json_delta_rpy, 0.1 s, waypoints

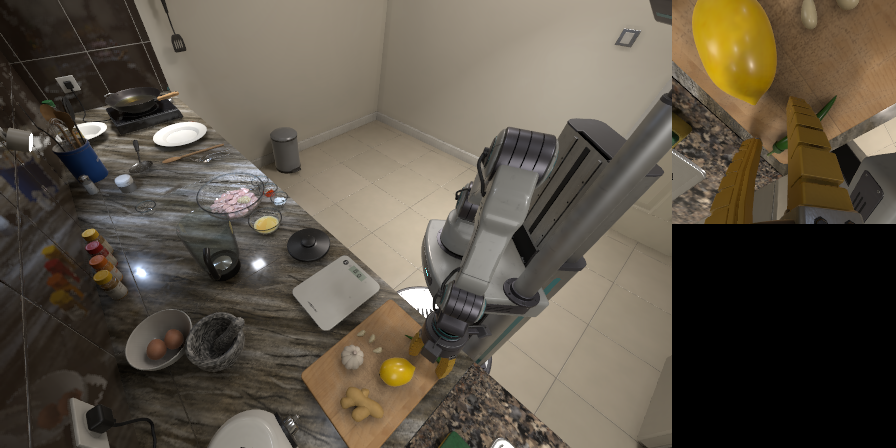R 199 357 37, 2 4 -100, 38 -93 -3, 59. Camera 399 635 754, 7 -70 -71, -100 -9 -1

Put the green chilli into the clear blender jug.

{"arm": {"position": {"x": 0.2, "y": 0.3, "z": -10.0}, "rotation": {"roll": 0.3, "pitch": -0.2, "yaw": 0.1}, "grip": 0.57}}
